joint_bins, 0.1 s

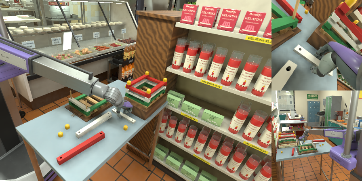R joints -7 79 311 37 -69 -80, 836 205 18, 0 0 -100, 24 97 0, 33, tips 15 23 122, 23 71 123, 6 71 123, -8 32 78, -18 32 71. Torso joints 705. Base. Camera 1162 -513 656, -29 81 -50, 92 39 9

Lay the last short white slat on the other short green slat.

128 128 128 128 128 128 92 128 128 128 128 128 128 128 128 128 128 128 128 128 128 128 128 128 128 128
